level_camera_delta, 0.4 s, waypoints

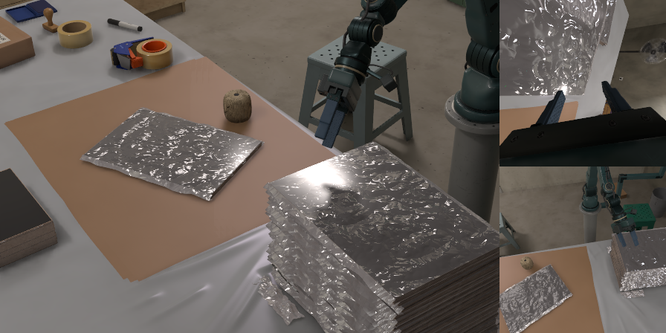R 110 878 1326, -39 70 -60, -22 -71 -67, 70. Camera 1198, -2 58 82, 100 4 0

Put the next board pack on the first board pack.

R538521448499451489500
